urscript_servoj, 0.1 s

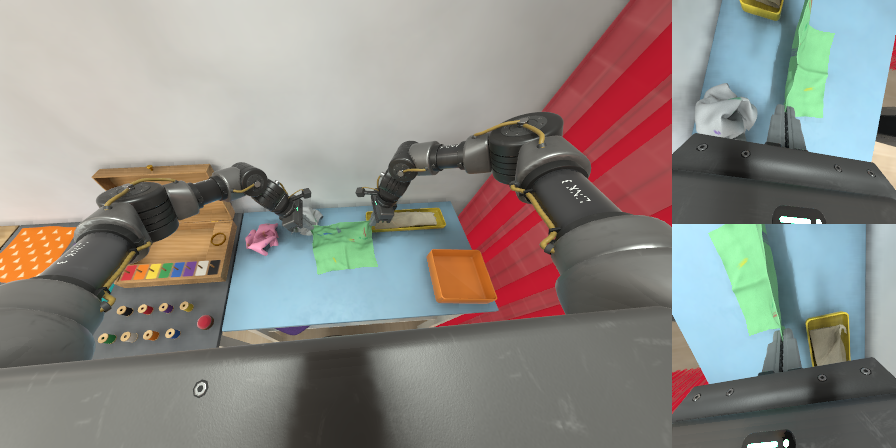R joints 81 22 -119 77 -48 5 58, 557 -178 160, 0 19 -98, 100 -1 0, 2. L joints 65 18 -92 68 -50 3 44, 560 50 158, -1 -50 -87, -100 1 0, 2. Torso joints 916. Base. Head -5 57. Camera 120 -6 839, 54 -5 -84, -9 -100 0
servoj([1.4133, 0.3788, -2.0795, 1.3476, -0.8324, 0.0792, 1.0105]) # right
rq_move(251) # right
servoj([1.1410, 0.3133, -1.6088, 1.1875, -0.8793, 0.0572, 0.7748]) # left
rq_move(251) # left
set_torso([0.916])
set_base([0.000, 0.000, 0.0000])
set_head([-0.0855, 0.9952])

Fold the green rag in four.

servoj([1.3773, 0.3602, -2.0802, 1.2559, -0.7963, 0.1211, 0.9582]) # right
rq_move(254) # right
servoj([1.1359, 0.2671, -1.6303, 1.0816, -0.8699, 0.0848, 0.7349]) # left
rq_move(255) # left
set_base([0.000, 0.000, 0.0005])
set_head([-0.0830, 0.9956])
